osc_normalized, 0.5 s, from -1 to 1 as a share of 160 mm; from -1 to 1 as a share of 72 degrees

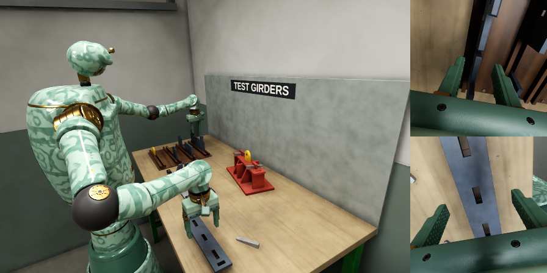R 364 -385 916, 0 1 -100, -99 -15 0, 90. L 572 448 993, 0 -1 -100, -99 -16 0, 40. Base. Camera 238 -953 1440, 26 91 -32, 95 -30 -8

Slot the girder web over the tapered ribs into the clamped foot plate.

[0.000, 0.000, 0.000, 0.000, 0.000, 0.000, -0.64, -0.005, -0.020, -0.165, 0.012, 0.000, -0.003, 0.27, 0.000, 0.000, 0.000]
